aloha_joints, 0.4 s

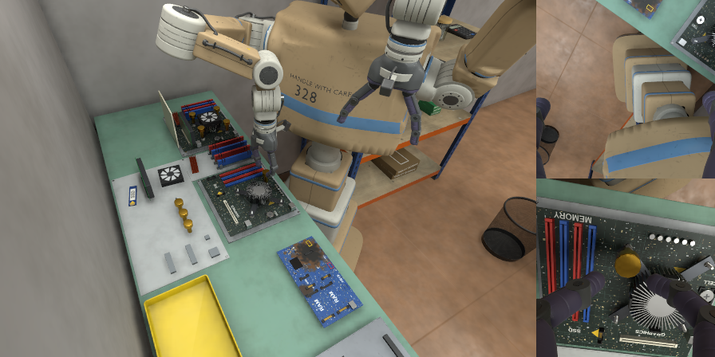R joints 112 8 -105 135 -68 6 153, 238 -120 81, 0 0 -100, 48 88 0, 35, tips 0 -26 146, 0 26 146. L joints 161 17 -111 108 -69 62 -90, 278 155 352, 0 0 -100, 0 -100 0, 126, tips 0 75 146, 0 -74 147. Torso joints 458. Base. Camera 846 180 719, -64 -30 -71, -45 89 3
[2.808, 0.296, -1.940, 1.893, -1.211, 1.089, -1.563, 1.00, 0.000, 0.075, 0.146, 0.000, -0.074, 0.147, 1.960, 0.144, -1.832, 2.350, -1.182, 0.110, 2.676, 0.28, 0.000, -0.026, 0.146, 0.000, 0.026, 0.146, 0.458, 0.000, 0.000, 0.000]

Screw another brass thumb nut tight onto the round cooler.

[2.808, 0.296, -1.940, 1.893, -1.211, 1.089, -1.562, 1.00, 0.000, 0.075, 0.146, 0.000, -0.074, 0.147, 2.009, 0.397, -1.968, 2.193, -1.171, 0.172, 1.452, 0.28, 0.000, -0.026, 0.146, 0.000, 0.026, 0.146, 0.458, 0.000, 0.000, 0.000]
